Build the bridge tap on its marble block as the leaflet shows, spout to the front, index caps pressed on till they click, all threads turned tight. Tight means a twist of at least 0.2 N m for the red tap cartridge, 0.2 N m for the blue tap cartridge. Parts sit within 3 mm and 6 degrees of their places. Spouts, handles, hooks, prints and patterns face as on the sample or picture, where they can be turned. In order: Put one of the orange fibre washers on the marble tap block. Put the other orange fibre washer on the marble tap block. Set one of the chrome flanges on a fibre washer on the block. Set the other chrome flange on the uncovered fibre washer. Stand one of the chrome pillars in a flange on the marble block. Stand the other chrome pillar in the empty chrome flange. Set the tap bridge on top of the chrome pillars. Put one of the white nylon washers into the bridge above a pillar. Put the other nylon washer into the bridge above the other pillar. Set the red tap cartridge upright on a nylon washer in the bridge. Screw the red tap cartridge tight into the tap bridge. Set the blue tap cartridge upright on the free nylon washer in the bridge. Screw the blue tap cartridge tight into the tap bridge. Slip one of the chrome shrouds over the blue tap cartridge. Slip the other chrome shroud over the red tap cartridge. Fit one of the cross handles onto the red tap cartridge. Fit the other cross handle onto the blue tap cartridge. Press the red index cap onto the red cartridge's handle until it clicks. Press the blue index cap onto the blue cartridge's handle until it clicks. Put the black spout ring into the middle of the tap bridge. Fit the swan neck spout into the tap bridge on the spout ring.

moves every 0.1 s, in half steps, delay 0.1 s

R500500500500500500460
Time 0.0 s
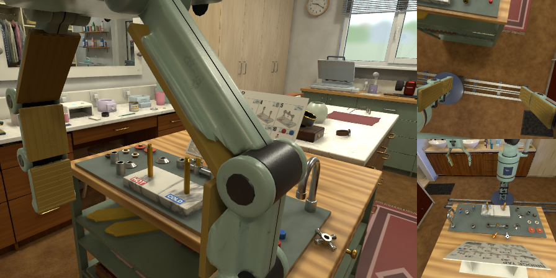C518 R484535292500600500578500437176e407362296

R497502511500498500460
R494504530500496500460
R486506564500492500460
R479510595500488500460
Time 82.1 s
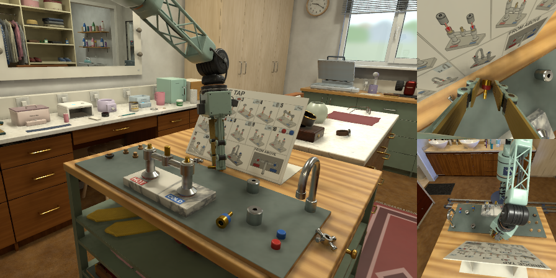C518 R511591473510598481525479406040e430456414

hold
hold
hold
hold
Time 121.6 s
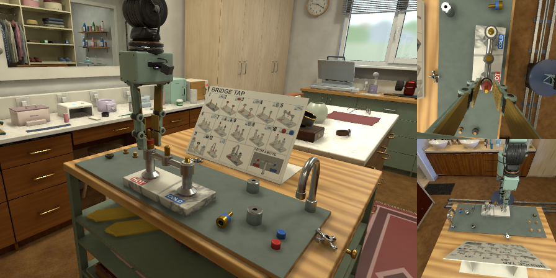C518 R459562439500600500439500421037e404388384

R500500500500418500500
R500500500500418500500
R500500500500418500500
R500500500500418500500
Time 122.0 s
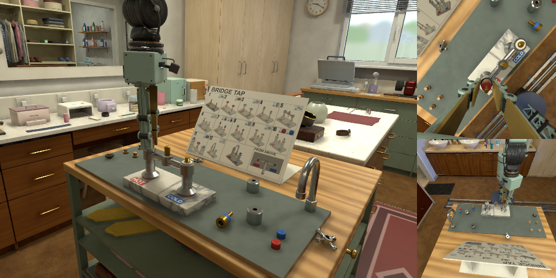C518 R459562439500600500495500400037e404388384

R500500500500418500500
R500500500500418500500
R500500500500418500500
R500500500500418500500
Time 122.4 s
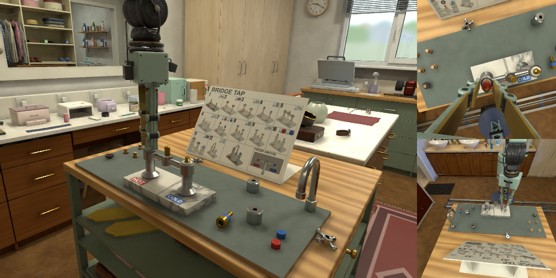C518 R459561439500600500547500412037e404388384

R500500500499418499500
R500500500499418499500
R500500500500418500500
R500500500500418500500
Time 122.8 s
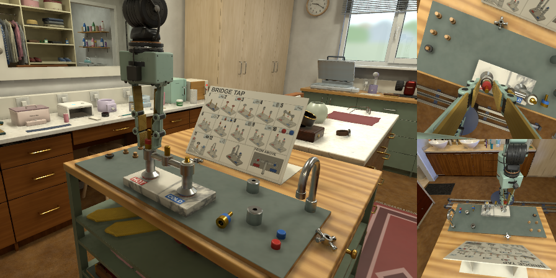C518 R459561439500600500592500462037e404388384

R500500500500418500500
R500500500500418500500
R501500499500418500500
R500500500500418500500
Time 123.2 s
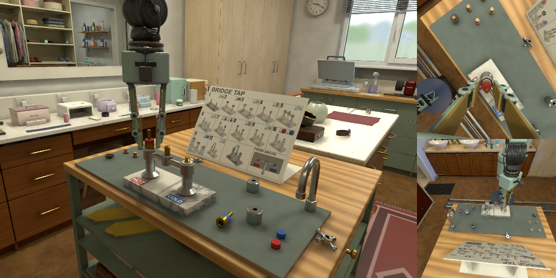C518 R459562439500600500598500522037e404388384

R500500500500418500500
R500500500500418500500
R500500500500418500500
R500500500500418500500
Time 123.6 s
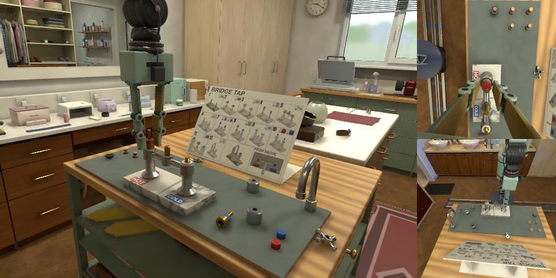C518 R459562439500600500567500574037e404388384

R500500500500418500500
R500500500500418500500
R500500500500418500500
R500500500500418500500
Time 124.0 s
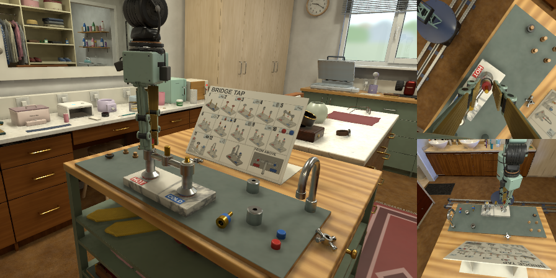C518 R459562439500600500520500598037e404388384

R500500500500428500500
R500500500500458500500
hold
hold
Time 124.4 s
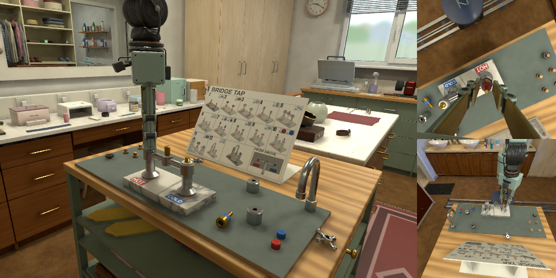C518 R459562439500600500471500596037e404388384

R500500500500500500479
hold
hold
hold
hold
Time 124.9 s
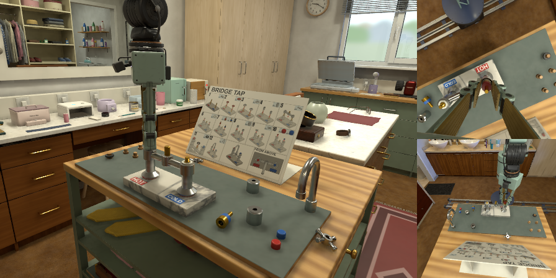C518 R459562439500600500471500596030e404388384

hold
hold
hold
R500500500500534500500
R500500500500570500500
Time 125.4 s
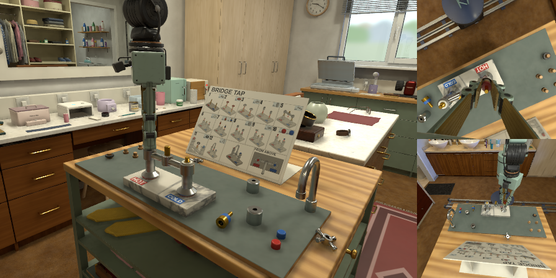C518 R459562439500600500471500596026e404388384

R500500500500584500500
R500500500500582500500
R500500500500582500500
R500500500500582500500
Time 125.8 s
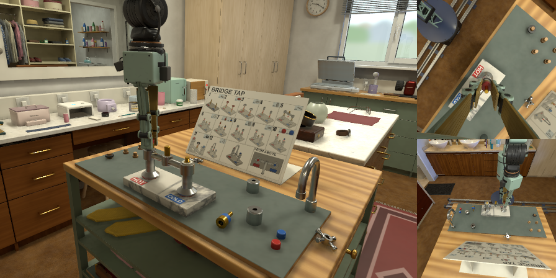C518 R459562439500600500526500597026e404388384

R500500500500582500500
R500500500500582500500
R500500500500584500500
R500500500500582500500
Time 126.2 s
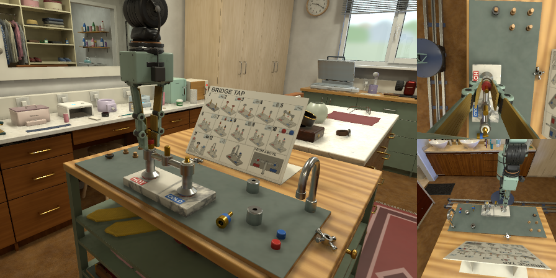C518 R459562439500600500577500564026e404388384

R500500500500568500500
R500500500500546500500
R500500500500532500500
R500500500500526500500
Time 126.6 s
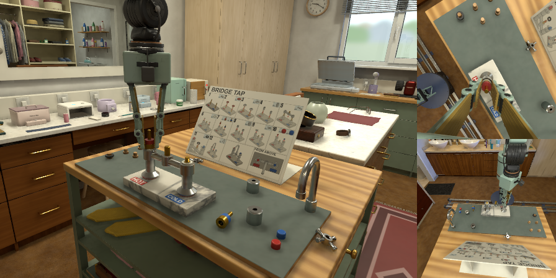C518 R459562439500600500598500520026e404388384

R500500500500526500500
R500500500500528500500
R500500500500528500500
R500500500500528500500
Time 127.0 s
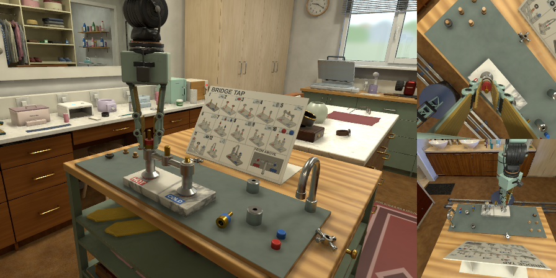C518 R459562439500600500600500500026e404388384

R500500500500546500500
R500500500500568500500
R500500500500578500500
R500500500500582500500
